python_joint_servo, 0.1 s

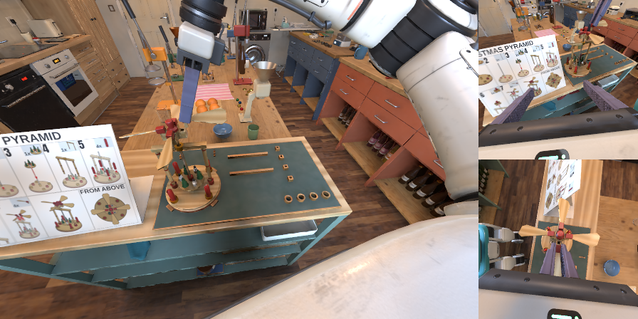R joints 110 26 -82 84 -68 87 -14, 490 -28 304, 8 35 -93, 97 -24 -1, 13. L joints -21 44 75 138 -70 97 -8, 306 345 261, 65 -51 -57, -54 -83 12, 128. Torso joints 387. Base. Head -21 47. Camera 145 -27 496, 64 -24 -73, -35 -94 0
right.servo_j([1.914, 0.459, -1.439, 1.474, -1.185, 1.522, -0.240])
right.gripper.move(0.013)
left.servo_j([-0.365, 0.761, 1.306, 2.408, -1.219, 1.697, -0.140])
left.gripper.move(0.128)
torso.move(0.387)
base.move(0.000, 0.000, 0.000)
head.move(-0.360, 0.813)

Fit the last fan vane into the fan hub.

right.servo_j([1.914, 0.424, -1.438, 1.447, -1.192, 1.511, -0.233])
right.gripper.move(0.000)
left.servo_j([-0.365, 0.760, 1.306, 2.408, -1.218, 1.698, -0.141])
